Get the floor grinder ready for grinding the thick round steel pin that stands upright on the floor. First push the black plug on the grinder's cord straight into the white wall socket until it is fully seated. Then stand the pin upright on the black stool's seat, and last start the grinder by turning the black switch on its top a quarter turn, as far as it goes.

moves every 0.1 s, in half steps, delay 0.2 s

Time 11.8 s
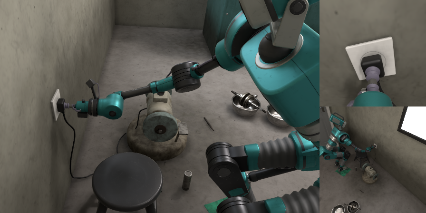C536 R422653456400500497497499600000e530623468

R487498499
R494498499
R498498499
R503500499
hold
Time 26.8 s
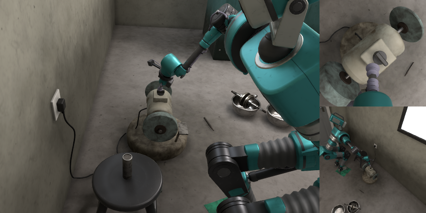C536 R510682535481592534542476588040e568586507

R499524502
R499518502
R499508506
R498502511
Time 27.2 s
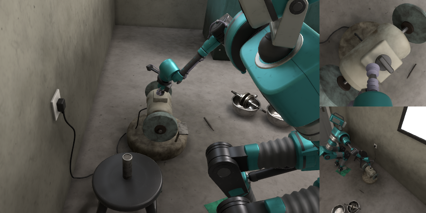C536 R510686536481592534542476588040e568593505

R495500511
R491500511
R490498513
R493500515
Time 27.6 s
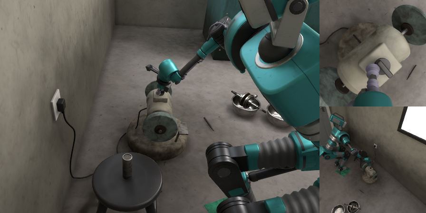C536 R509687538481592534542476588040e567594505

R494500517
R496498518
R501500517
R501498517
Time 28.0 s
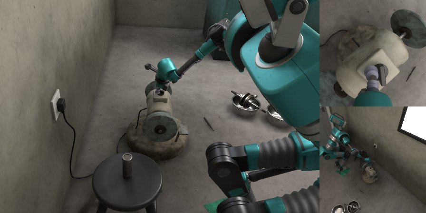C536 R508687541481592534542476588040e566596504

R506498520
R512500514
R511500509
hold
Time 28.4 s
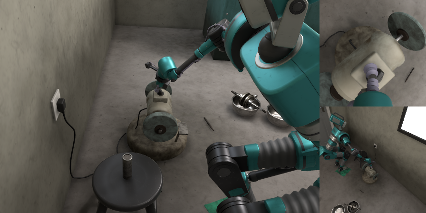C536 R509686544481592534542476588040e566596504

R495498501
R488492500
R492476498
R501458494
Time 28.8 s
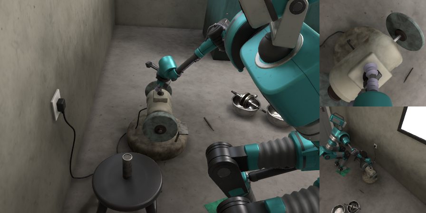C536 R508685544481592534542476588040e566596504

R516444482
R527434467
R530432458
R534438455
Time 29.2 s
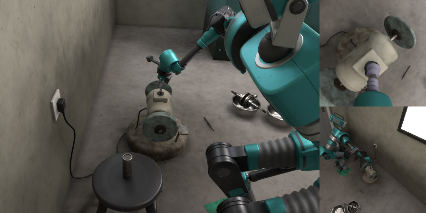C536 R511674541481592535542476588040e566578509

R533448461
R524460472
R514480485
R505494496
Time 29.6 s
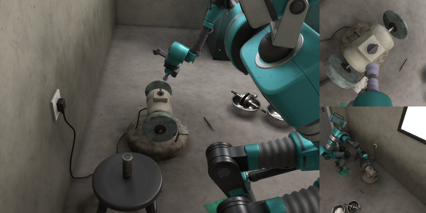C536 R518662532481592534542476588040e562558508

hold
hold
hold
hold
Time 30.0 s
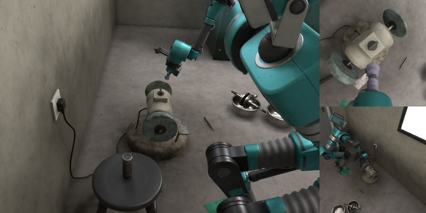C536 R518661532481592534542476588040e562557508

hold
hold
hold
hold
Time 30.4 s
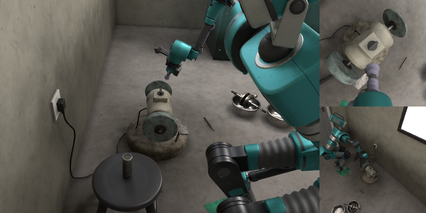C536 R518661532481592534542476588040e562557508

hold
hold
hold
hold
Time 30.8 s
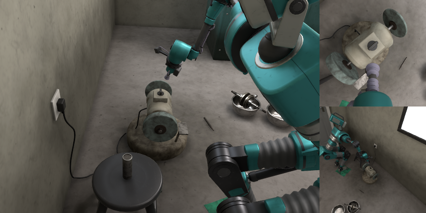C536 R518661532481592534542476588040e562557508

hold
hold
hold
hold
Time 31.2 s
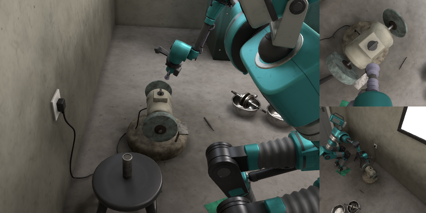C536 R518661532481592534542476588040e562557508

hold
hold
hold
hold
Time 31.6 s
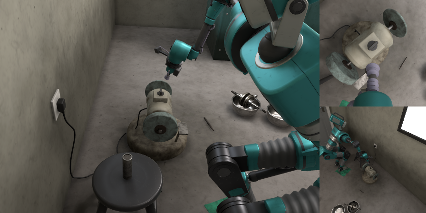C536 R518661532481592534542476588040e562557508

hold
hold
hold
hold
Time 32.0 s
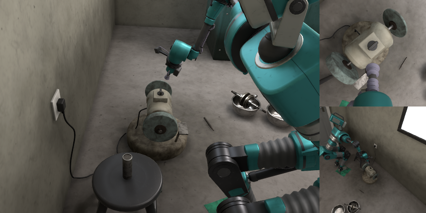C536 R518661532481592534542476588040e562557508

hold
hold
hold
hold
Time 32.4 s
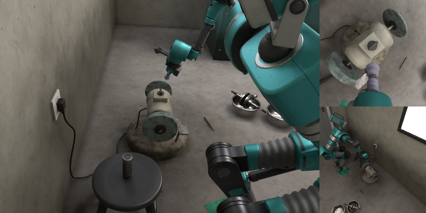C536 R518661532481592534542476588040e562557508

done
